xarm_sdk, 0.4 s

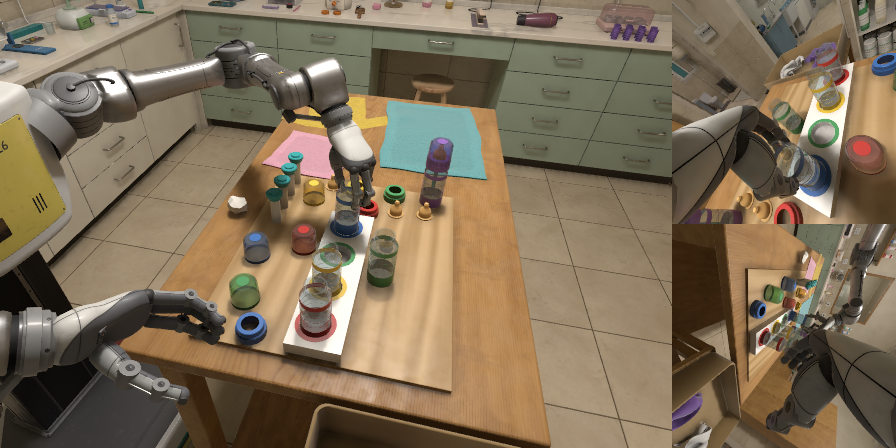R 619 -149 1052, 90 10 -42, -18 97 -16, 78, tips 11 4 134, 25 98 136, 6 98 135, -11 99 131. L 665 327 986, 4 4 -100, -80 60 -1, 46, tips 13 -18 134, 26 -81 135, 7 -80 135, -11 -46 61. Base. Camera 858 -357 1499, -24 73 -64, 94 33 2
right.set_servo_cartesian([618.8, -149.3, 1052.4, -159.6, 63.2, -151.0])
right.set_gripper_position(638)
right.move_thumb(11.0, 4.2, 133.9)
right.move_index(24.6, 98.1, 135.5)
right.move_middle(6.4, 98.4, 135.3)
right.move_ring(-11.2, 98.8, 131.3)
left.set_servo_cartesian([664.9, 326.9, 985.5, -179.5, 3.4, -127.2])
left.set_gripper_position(375)
left.move_thumb(13.3, -18.4, 133.9)
left.move_index(25.9, -80.8, 135.3)
left.move_middle(7.1, -79.8, 135.3)
left.move_ring(-10.8, -46.5, 60.6)
base.move(0.0, 0.0, 0.0)

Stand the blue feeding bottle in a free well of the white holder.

right.set_gripper_position(636)
right.move_thumb(11.4, 3.8, 133.9)
right.move_index(24.5, 97.4, 135.6)
right.move_middle(6.4, 97.6, 135.3)
right.move_ring(-11.3, 99.1, 131.3)
left.set_servo_cartesian([665.0, 326.9, 976.3, -179.5, 3.4, -127.1])
left.set_gripper_position(251)
left.move_thumb(14.9, -38.9, 130.3)
left.move_index(24.5, -69.2, 133.3)
left.move_middle(6.8, -70.1, 132.8)
left.move_ring(-10.8, -46.6, 60.6)
base.move(0.0, -0.1, 0.0)
